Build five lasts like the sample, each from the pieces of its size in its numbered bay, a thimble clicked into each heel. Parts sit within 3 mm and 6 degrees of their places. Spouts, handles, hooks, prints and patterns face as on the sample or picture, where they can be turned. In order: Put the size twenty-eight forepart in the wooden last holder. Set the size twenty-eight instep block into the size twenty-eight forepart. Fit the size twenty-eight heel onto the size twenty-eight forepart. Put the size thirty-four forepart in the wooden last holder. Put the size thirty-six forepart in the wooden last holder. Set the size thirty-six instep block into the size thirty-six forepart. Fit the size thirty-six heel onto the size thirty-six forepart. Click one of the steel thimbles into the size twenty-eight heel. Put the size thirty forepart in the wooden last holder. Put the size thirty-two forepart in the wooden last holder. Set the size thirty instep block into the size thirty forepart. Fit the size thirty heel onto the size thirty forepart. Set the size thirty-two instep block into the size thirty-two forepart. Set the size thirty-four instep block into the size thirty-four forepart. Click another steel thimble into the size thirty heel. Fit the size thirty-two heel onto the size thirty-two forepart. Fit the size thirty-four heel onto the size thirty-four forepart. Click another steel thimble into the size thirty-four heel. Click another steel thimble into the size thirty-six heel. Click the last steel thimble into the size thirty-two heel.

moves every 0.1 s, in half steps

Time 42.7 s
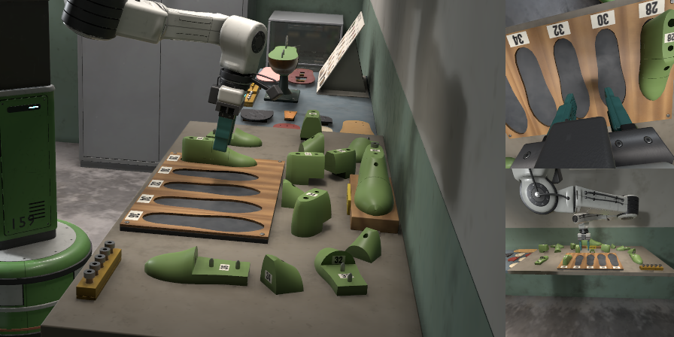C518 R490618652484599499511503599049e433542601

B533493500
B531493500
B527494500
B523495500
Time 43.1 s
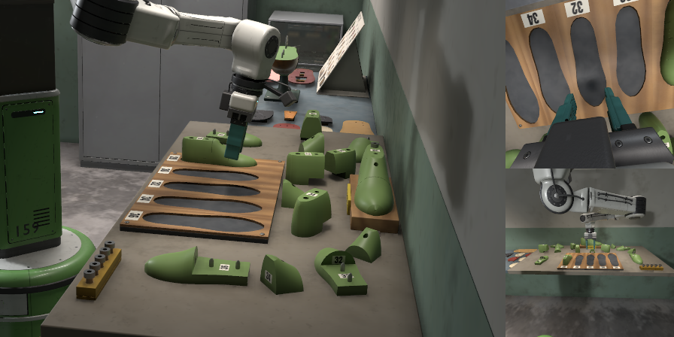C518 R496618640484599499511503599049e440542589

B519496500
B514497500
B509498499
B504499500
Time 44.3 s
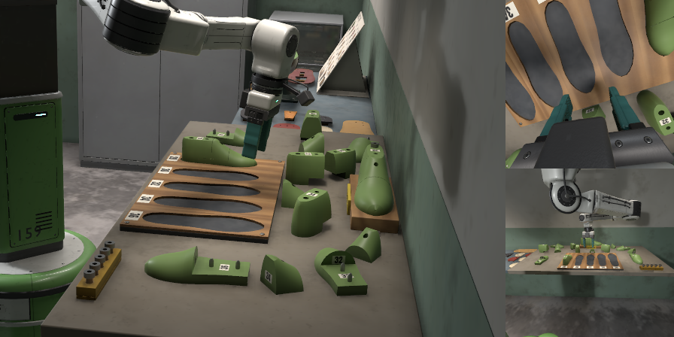C518 R508618647486599499531505595067e453546586

R557500569496538496500
R557500571496538496500e576512541
R557500571496538496500
R557500569496538496500
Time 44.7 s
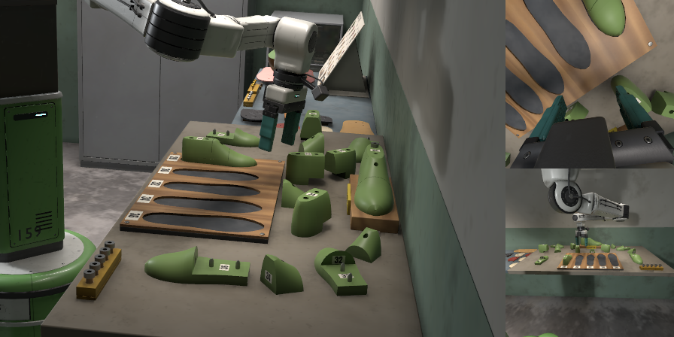C518 R520618662488599499557507582084e470549595

R555502569496538496500
R557500569496536496500
R557500569495536494500
R557500571497538494500e558506559
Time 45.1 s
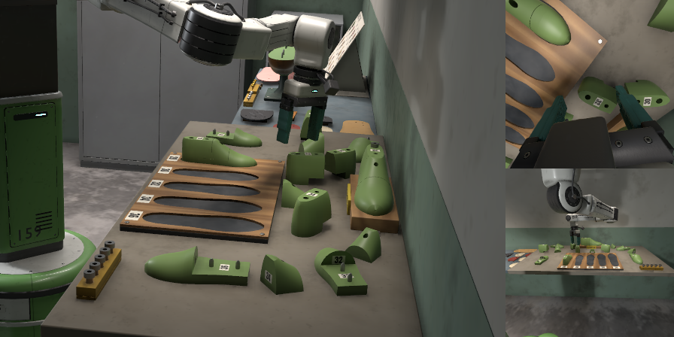C518 R532618677491600499577508563084e484553608

R555502571498538496500
R557500569498538496500
R557500569498538496500
R557500569497538494500
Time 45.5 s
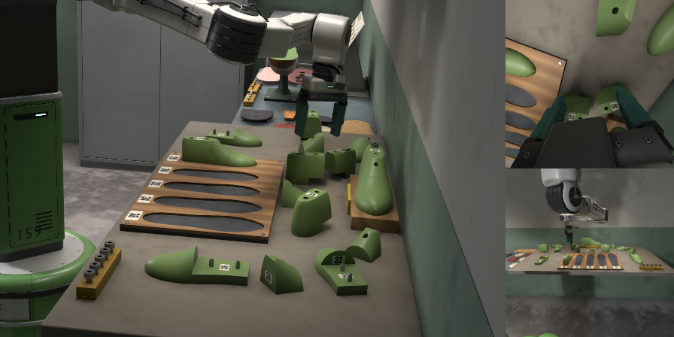C518 R544619692493600500592507538084e495554622

R557500569497538494500e543500572
R555502569498538496500e539496573
R557500569500536496500e538498577
R555502569500536496500e534500581
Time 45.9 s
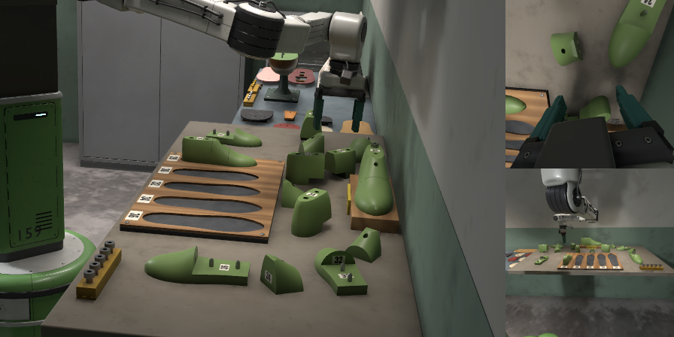C518 R556619707495600500599505511084e504554638

R557502569498538496500
R557504571499538494500
R555508569499538494500
R555510567500538496500
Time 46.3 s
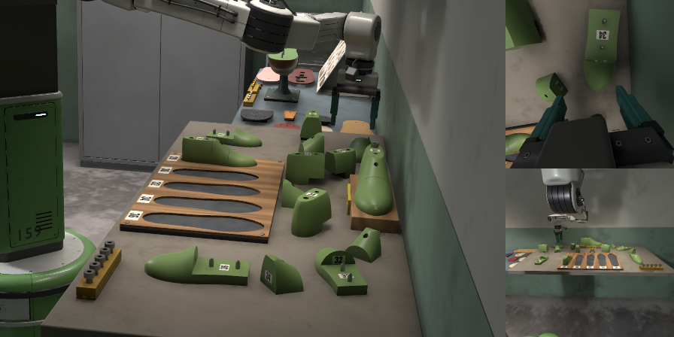C518 R568620722498600500598502482084e509554658

R555514565500536496500
R543522552500528496500e505498590
R532528537500520496500
R518518518
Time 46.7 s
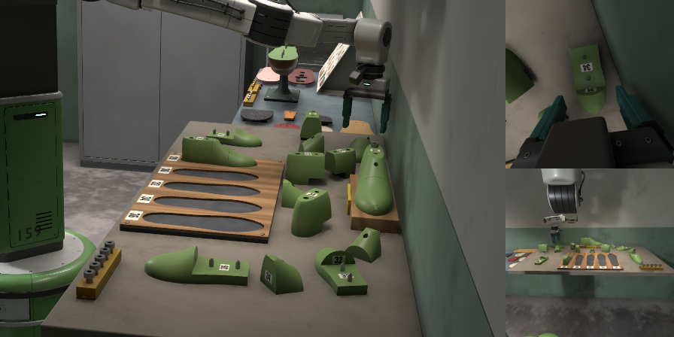C518 R576625732499600500593500464084e510555678

hold
hold
R500500500
R500504500
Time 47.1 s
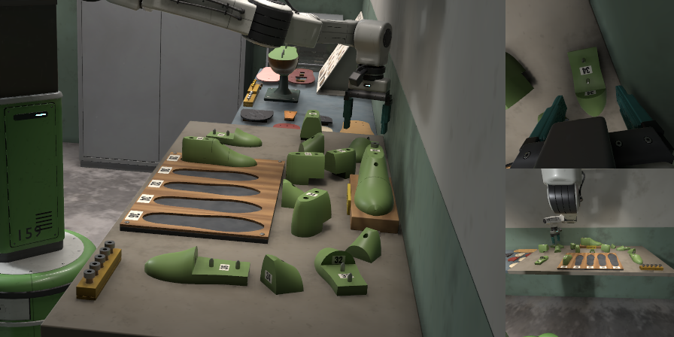C518 R577626732500600500593500464084e510555679

R500528502
R500554502
R500560502
R502548500500500498472
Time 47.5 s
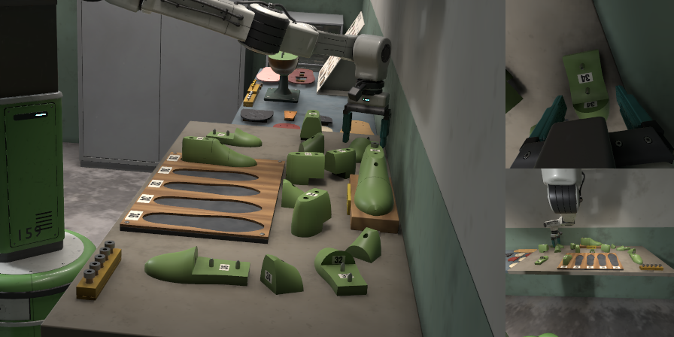C518 R577636733500600500593500464084e508559683

R500530500
R500514500
hold
R498502500
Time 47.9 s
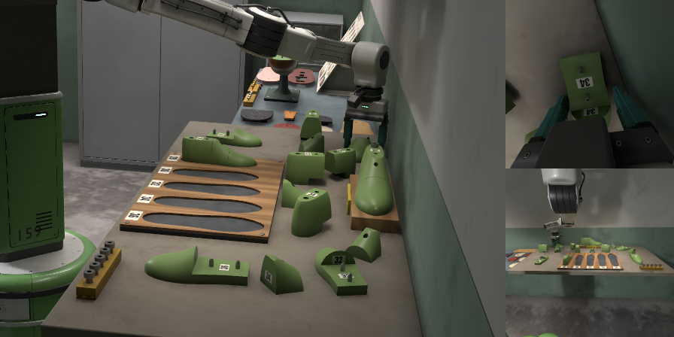C518 R577639733501600500593499464071e508561685

hold
R500500500
hold
hold
R498476496
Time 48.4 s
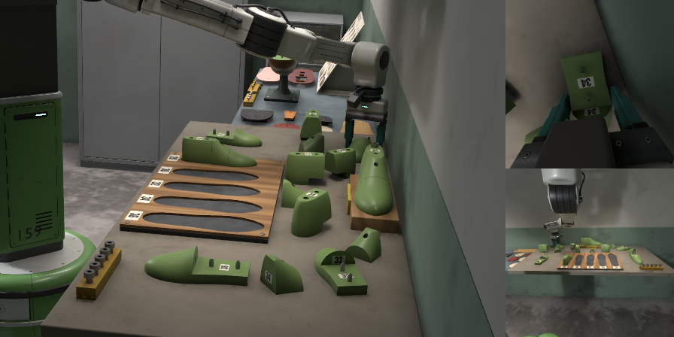C518 R577639733501600500593499464068e507562685

R493452493500496500500e512476459
R482428476502488500500e517468422
R466420457500480502500e510468399
R452428436500472502500e498476380
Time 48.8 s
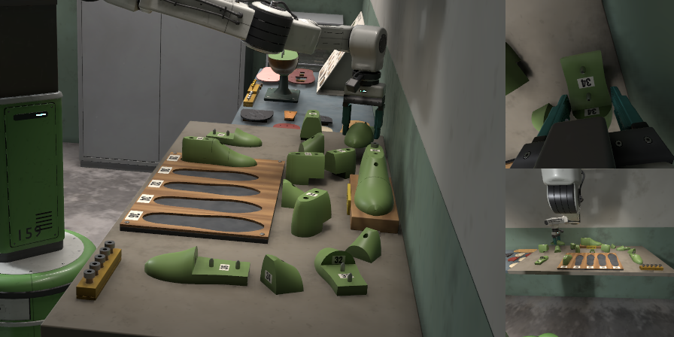C518 R573626728501600500596499472068e510556670

R441446425500466500500e488484373
R436464418500462500500e478492378
R434476416500460502500e471494388
R434486416500460502500e464498395
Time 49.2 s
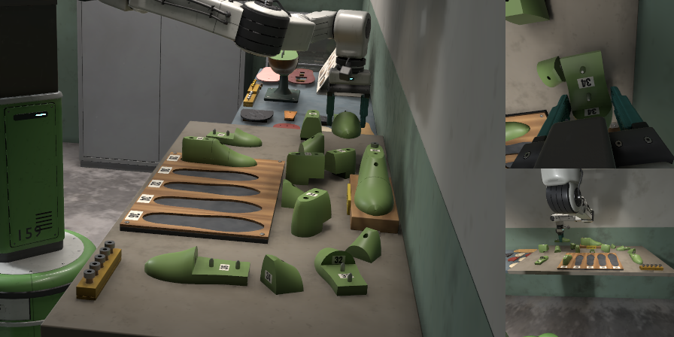C518 R560618711501600501600499498068e506554644

R434492416498460502500e456500400
R434496416498460500500e453498406
R434496416500462500500e447496409
R434496416500462502500e441494411
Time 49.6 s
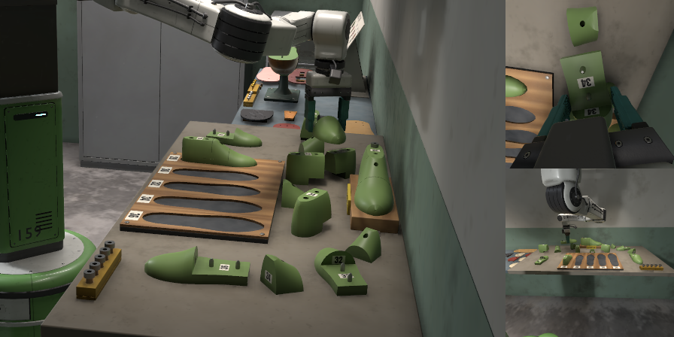C518 R546617693501600500596499527068e496554623

R434498416500460502500e438492418
R434498416498460500500e434490422
R434498416498460500500e428488425
R434496418500462500500e425482429
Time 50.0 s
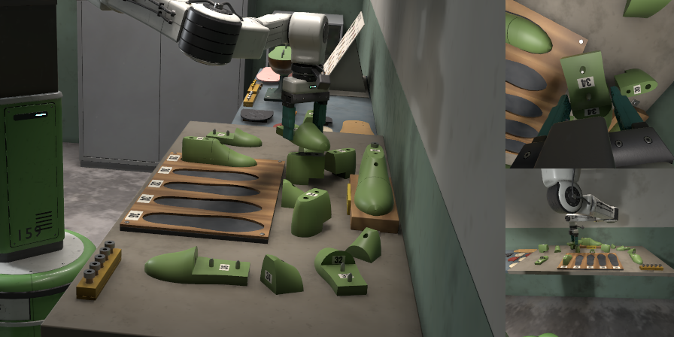C518 R532617675501600500584499554068e481552605

R436496418500462500500
R434498416500462500500
R434496416500462502500
R434496418498462502500
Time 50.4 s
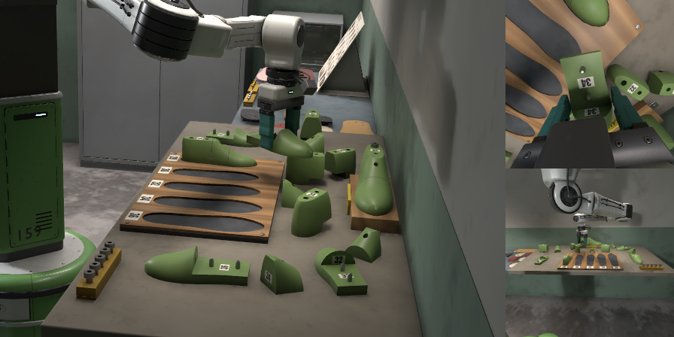C518 R518616657501600501566499575068e462548591

R436498418498460500500e403470453
R436500418500460500500e400468459
R434502418500462500500e394470466
R434510418500462500500e397474476
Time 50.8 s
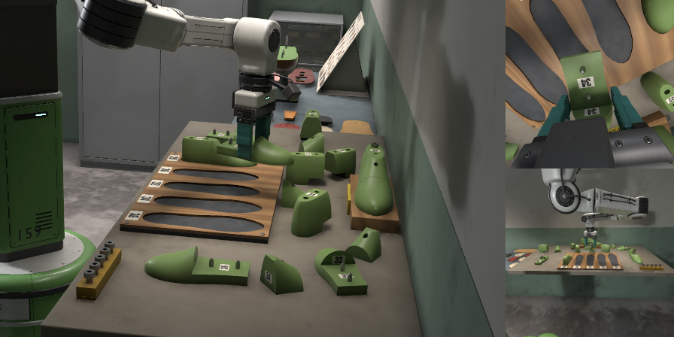C518 R504617639500600501541499591068e441542582

R436518418498462500500
R438532422498464500500
R445544431500468500500
R461554452500478500500
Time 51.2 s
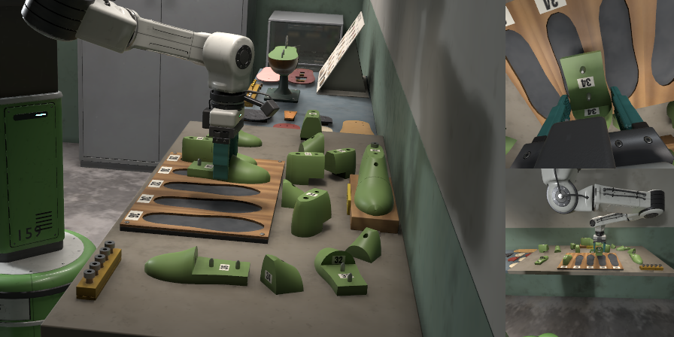C518 R491624622500600500516500599068e421540579

R479552474500488500500
R493532491
hold
R500498502
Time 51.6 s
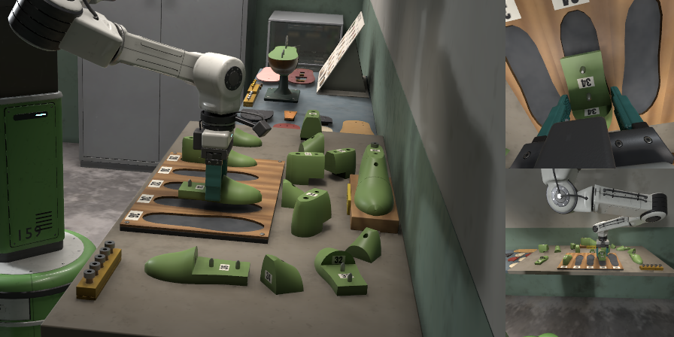C518 R489631619500600500511500599068e417543580

hold
R500500500500498500500
R500510500
R500518502
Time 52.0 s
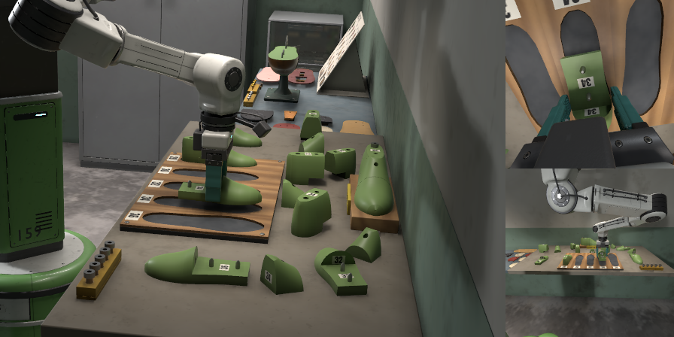C518 R488632619500600500510500599068e418544580

R500520502
R500516500
R500510500
R500506500
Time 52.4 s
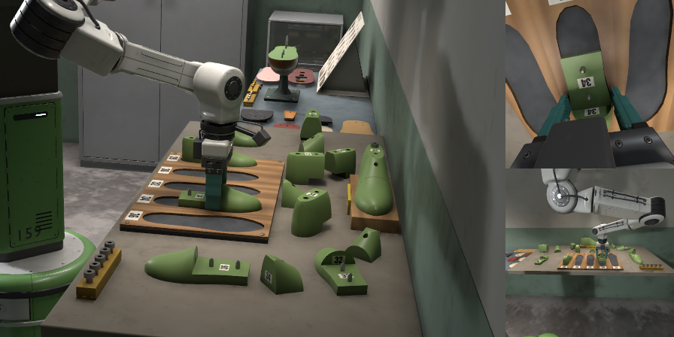C518 R489636619500600500510500599068e418547580

R498504500
hold
hold
hold
R500500500498500500510
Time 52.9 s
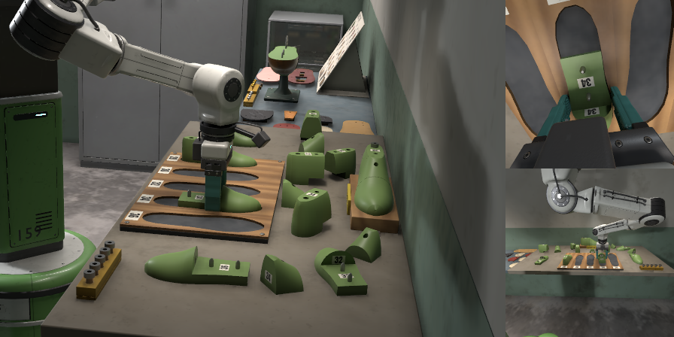C518 R488637619500600501510499599068e418547580

R500500500498500500509
hold
hold
hold
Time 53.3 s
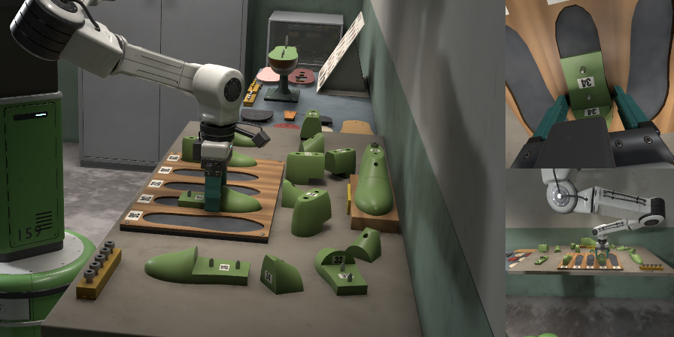C518 R488637619500600500510500599078e418547580

hold
hold
hold
R500478500
R500454498500502500500
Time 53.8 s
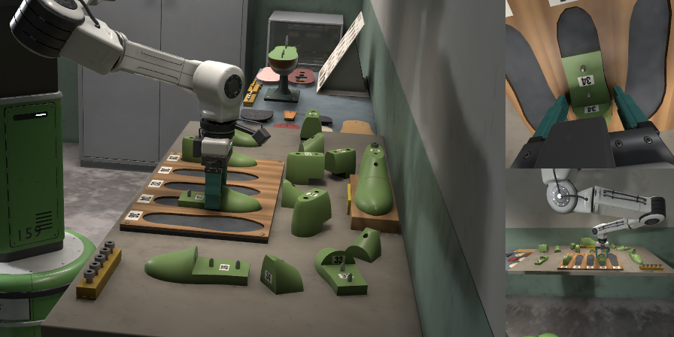C518 R489634619500600500510500599077e418546580

R499434486500516500500
R499428472502534500511
R498440456502554500500
R497460446500568500500
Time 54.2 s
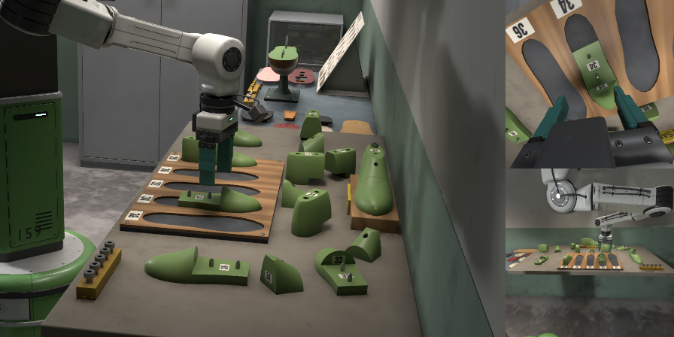C518 R488621612501600500539499592078e413538580

R498474440500576500500
R498482438500576502500
R498490438500576502500e478496502
R498494438500576500500
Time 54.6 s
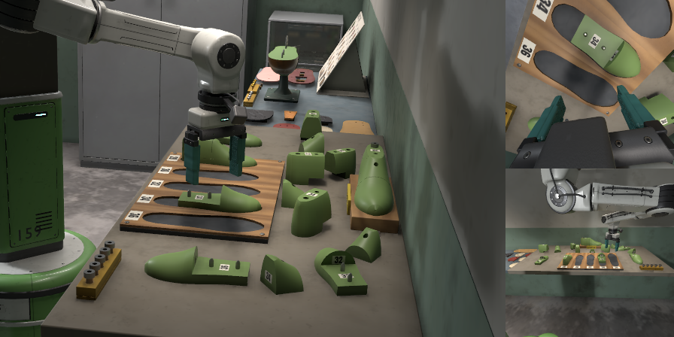C518 R488617599500600501583500556088e407537580

R496494438500576500500
R496496440500576500500
R496500440498576500500
R498502440498574500500
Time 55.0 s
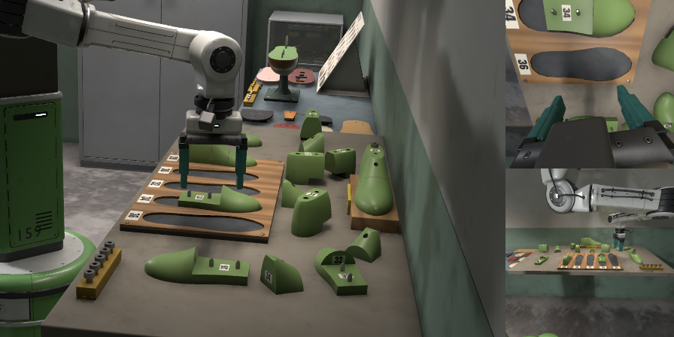C518 R487617585500600500600500503088e403540581

R498502438500574500500e496510502
R498502440500576500500e502504500
R498504440500576500500
R498504440500576500500
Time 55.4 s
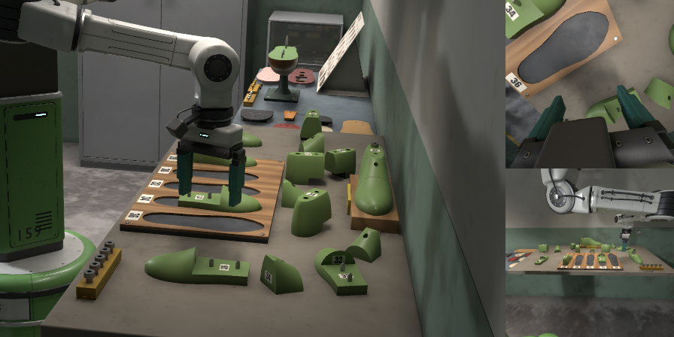C518 R487618572500600501586500449088e403542581

R496502438500576500500
R496506438498574500500
R496508440498574500500e514510499
R498508440500576500500e516508498
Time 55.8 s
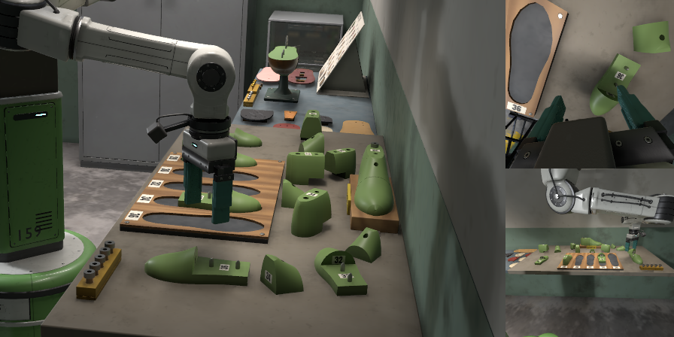C518 R486619559500600500545500411088e404545581

R498512440500576500500e520512498
R499518444500570500500
R498522454500558500500
R499524466498542500500
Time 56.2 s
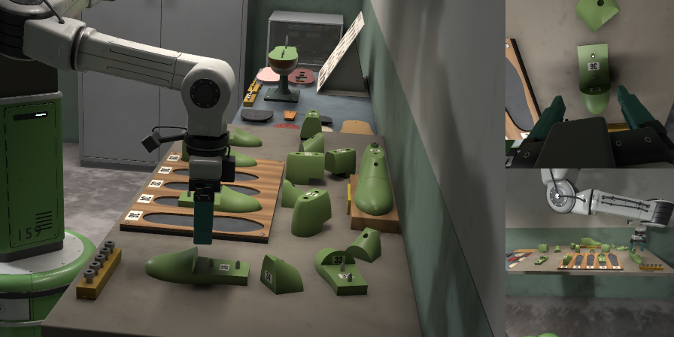C518 R486623548500600501499501400088e408549581

R500516482498522500500
R499506494
hold
R498500500500500500500
R500504500
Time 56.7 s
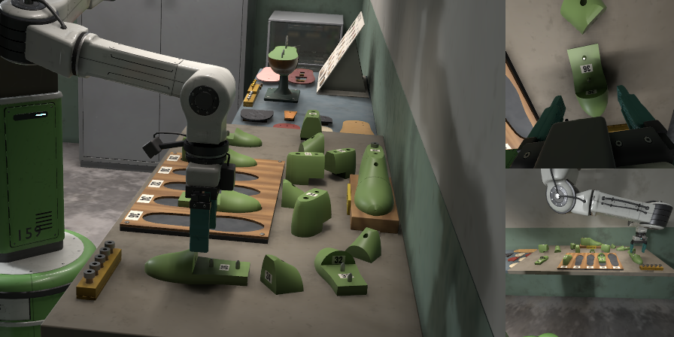C518 R486625546500600500493500400088e409551582

R500530500
R500556500
R500562498e509530507
R500550500500500500472e509520505
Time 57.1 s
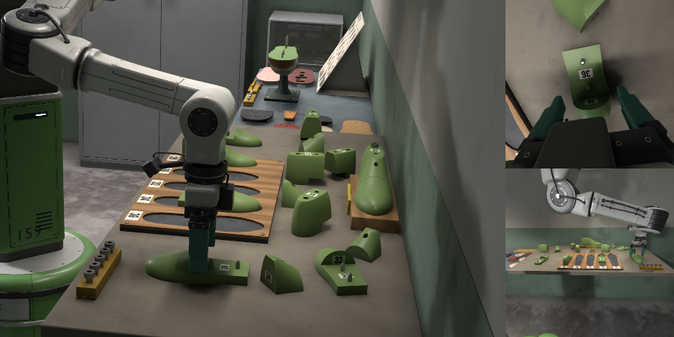C518 R486634546500600500492500400088e411556583

R500530500
R500516500
hold
hold
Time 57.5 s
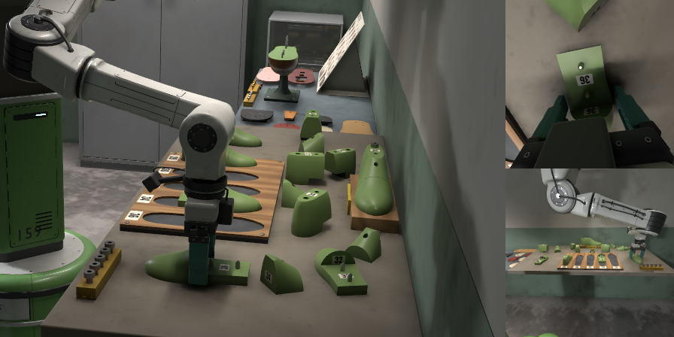C518 R486639546500600500492500400075e412558583

hold
hold
hold
hold
R501478506500490500500
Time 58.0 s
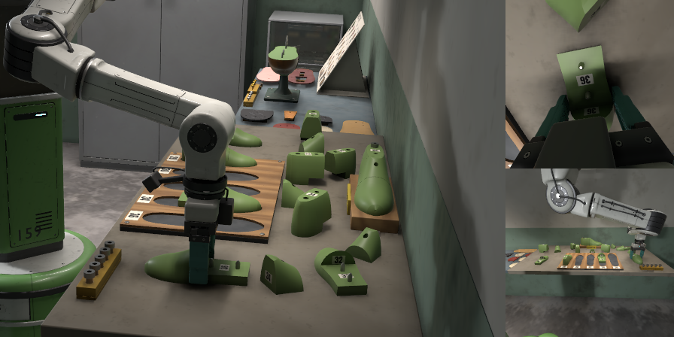C518 R486639546500600500493500400072e412558583

R501458514500476500500
R500450524498454500500
R501456536500436500500e483466494
R502466542500426500500e483468496
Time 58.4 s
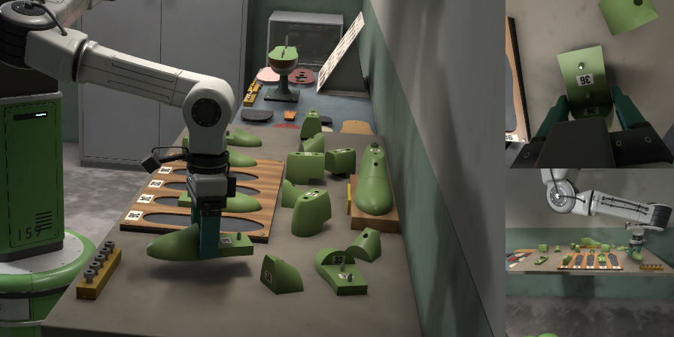C518 R487630552500600500531500405072e408552582

R502476542500424500500e486476497
R502484542500424500500e490476497
R502488542500424500500
R502488542500422500500
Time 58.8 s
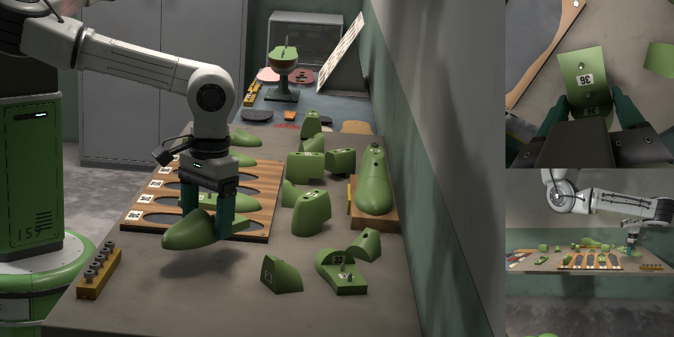C518 R487627561501600500577499437072e406547581

R502490544500422500500
R502494544500422502500e498482498
R502496544500424502500e500482498
R502496542500424500500e498484498
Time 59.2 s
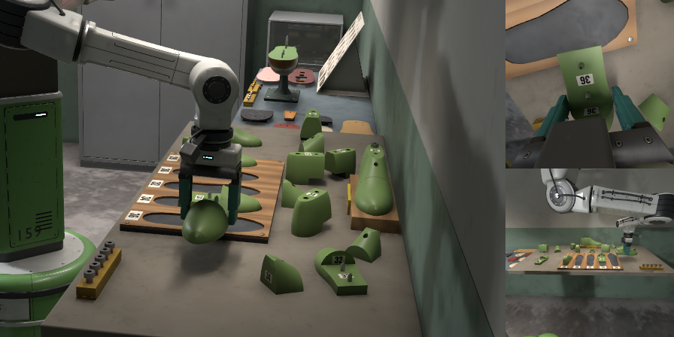C518 R487626571500600500599500489072e405544581

R500496542500422500500e500484498
R502496542500422500500e502484498
R504496544500424500500e506484497
R502500544500424500500e508484497
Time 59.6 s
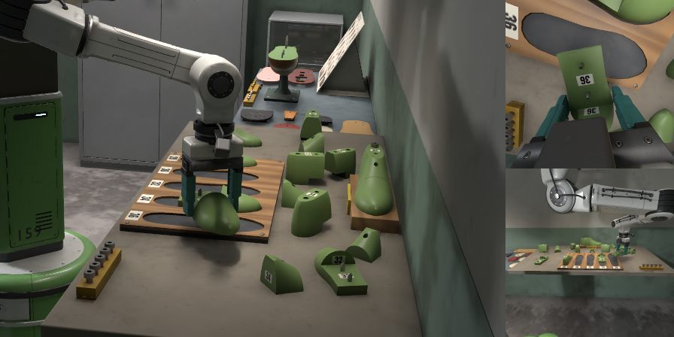C518 R488626580500600500589500545072e406541581

R502500542500424500500e508482497
R502502542500422500500
R502504544500422500500
R502506542500424500500
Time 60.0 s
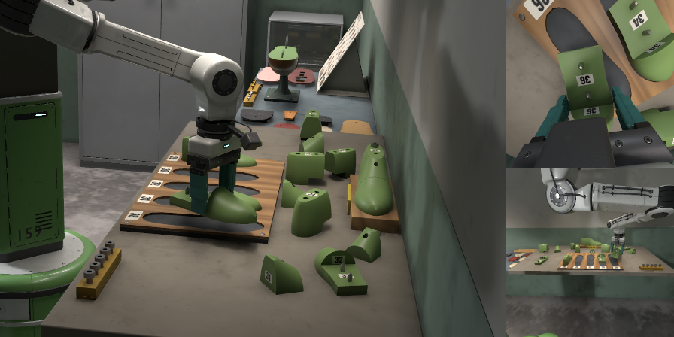C518 R488627589500600500550500587072e408538580

R502510540500428500500
R501518534500440500500
R500522524500456500500
R501514514502476500500
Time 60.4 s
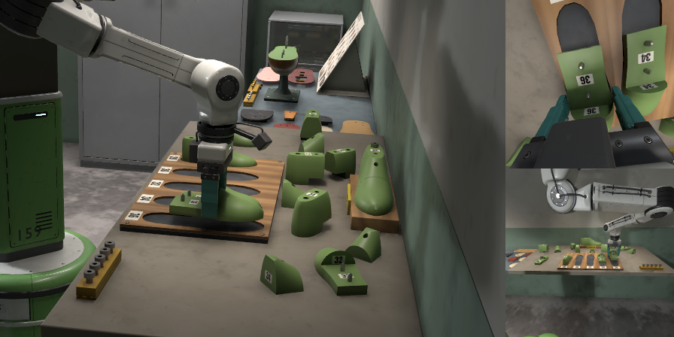C518 R488631595500600500512500599072e410539580

hold
hold
hold
R500510500
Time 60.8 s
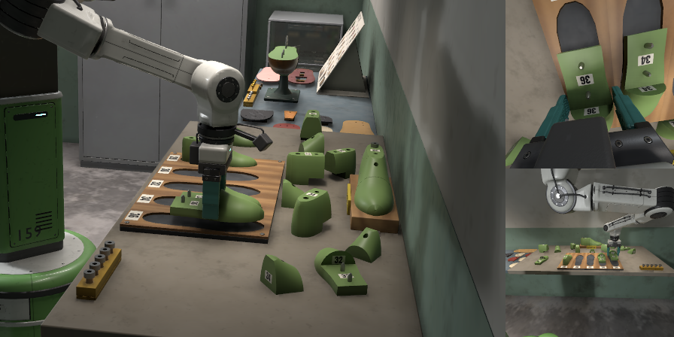C518 R489631596500600500511500599072e411539580

R498520500498500498500
R498522500
R500516500e504504500
R502510500e508500499
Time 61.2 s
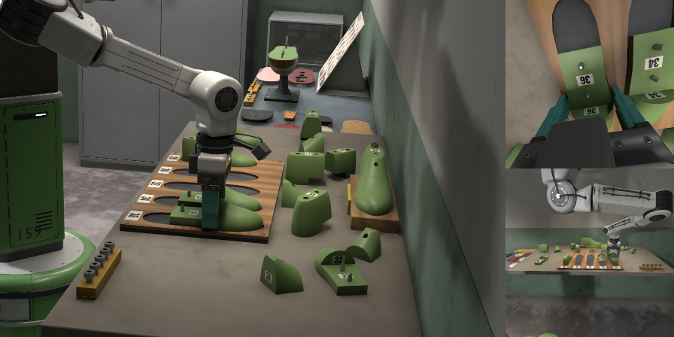C518 R489636596501600500511500599072e411542580

R500506500e502502500
hold
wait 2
R500500500500500500510
R500500500500500500509
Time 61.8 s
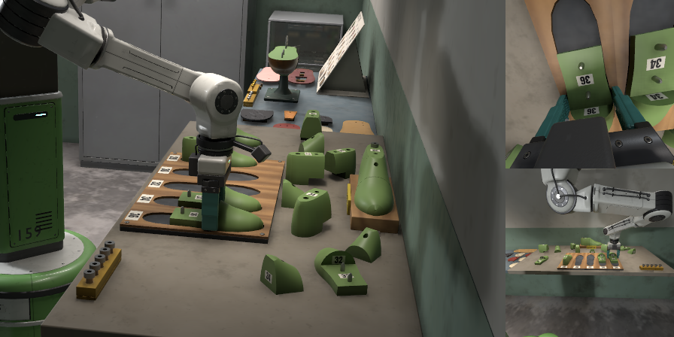C518 R488637596501600500511500599072e412542580

hold
hold
hold
hold
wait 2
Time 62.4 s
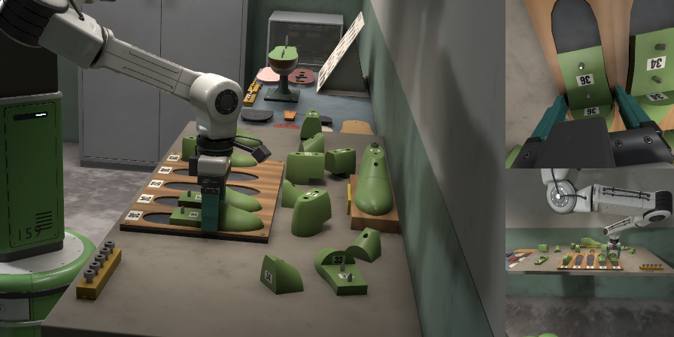C518 R488637596501600500511500599081e412542580

R500478500
R500452504
R506432516500508500500
R513426531500520500500
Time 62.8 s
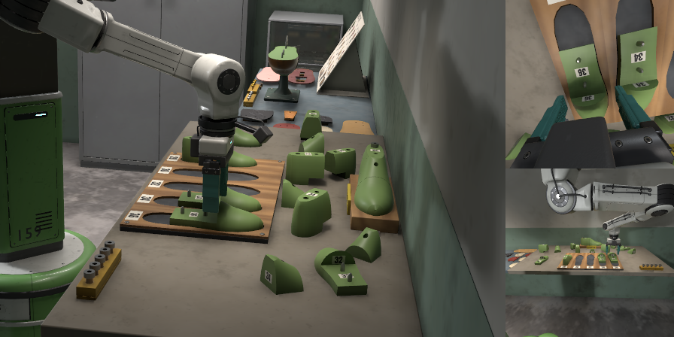C518 R489626598501600499515501599081e411537580

R526434558500538500500
R536450581502552500500
R543468596502562502500
R546480598500566502500e580518500
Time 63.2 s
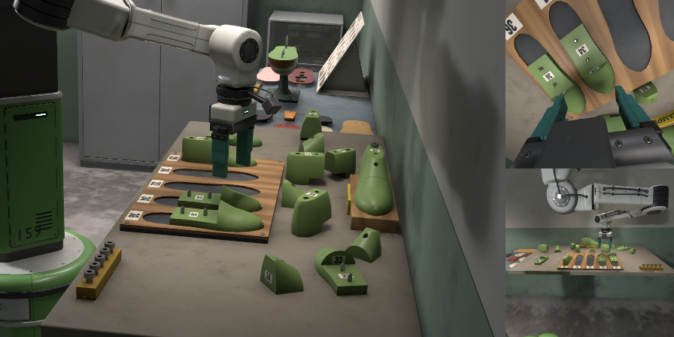C518 R497617615500600500552500585081e419536579

R546490602500566500500
R544496602500566500500
R546500602500566500500
R546500602500568500500
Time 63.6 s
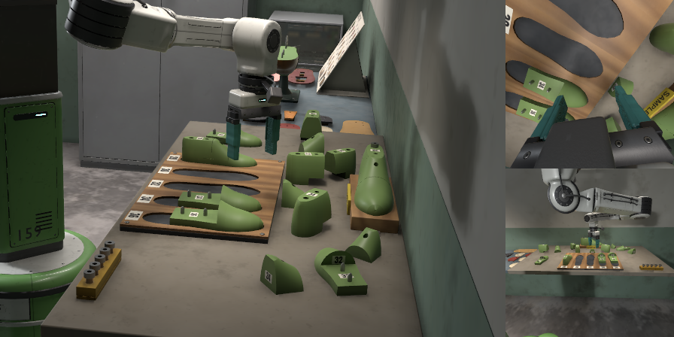C518 R507616637500600499586500551081e439543582

R546500602502568500500
R544500600502568500500e596534539
R544500600500566500500
R546500602500566500500
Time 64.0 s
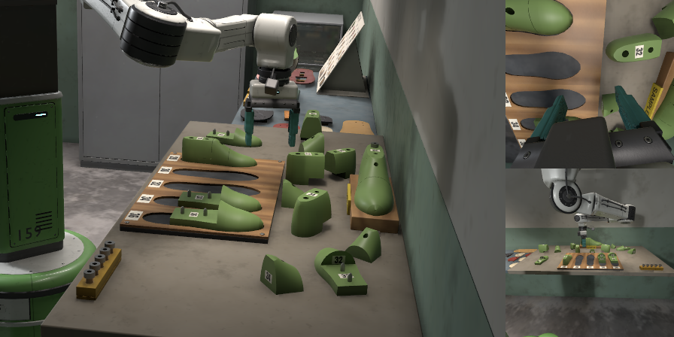C518 R516616659500600500600500504081e460551590

R546500602500568498500
R546502600500568498500
R546500600500566500500
R544500602502566500500e578524579
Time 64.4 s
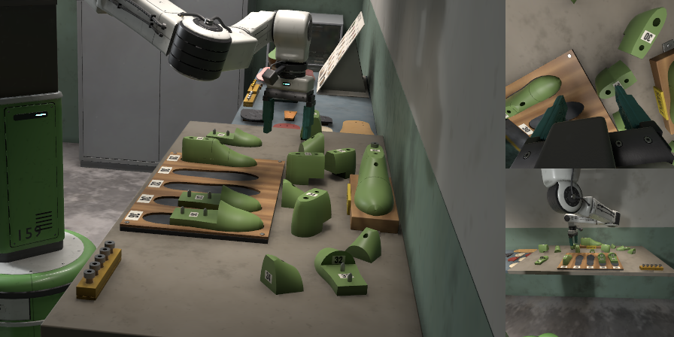C518 R526616681500600499590500456081e479559605

R544500602502568500500e572520583
R546502602500568498500e567520588
R546504600500566498500e561518593
R544506600500566500500e553518593
